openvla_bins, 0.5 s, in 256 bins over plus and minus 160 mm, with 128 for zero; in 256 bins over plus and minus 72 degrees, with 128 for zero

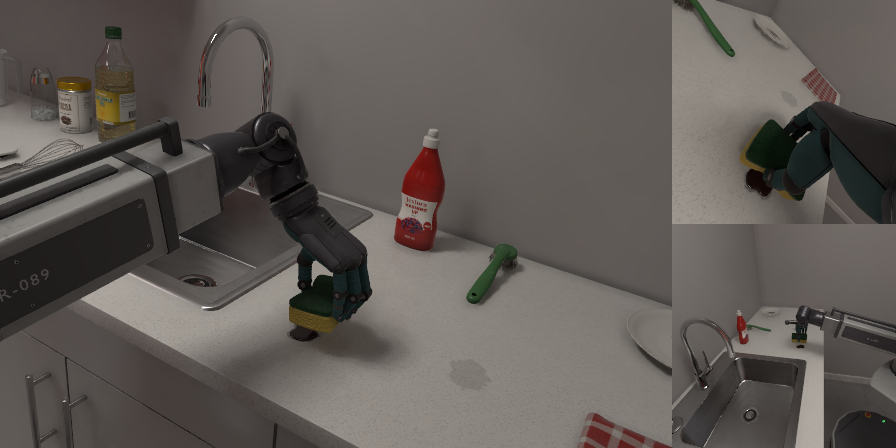R -4 104 812, -11 91 40, 93 23 -28, 46, tips 17 13 123, 21 75 123, 4 73 124, -12 69 120, -28 69 108. Camera 1387, 11 -91 -40

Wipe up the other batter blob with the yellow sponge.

113 150 141 128 128 128 85 128 128 128 128 128 128 128 128 128 128 128 128 128 128 128
